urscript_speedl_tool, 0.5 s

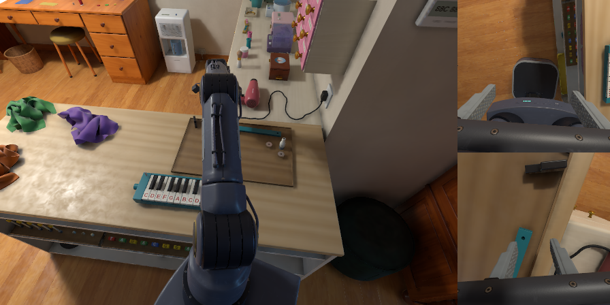R -48 684 756, 0 100 0, -22 0 97, 47. L -392 359 32, 0 100 0, 37 0 93, 110. Base. Head -68 52. Camera 1535, 0 79 62, 100 0 0

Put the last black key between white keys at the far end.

speedl(in_tool([0.007, 0.003, 0.001, 0.00, -0.01, 0.00]), a=5) # right
rq_move(147) # right
speedl(in_tool([0.010, -0.002, 0.003, 0.00, -0.01, 0.00]), a=5) # left
rq_move(0) # left
set_base([0.190, 0.052, 0.007])
set_head([0.00, 0.00])
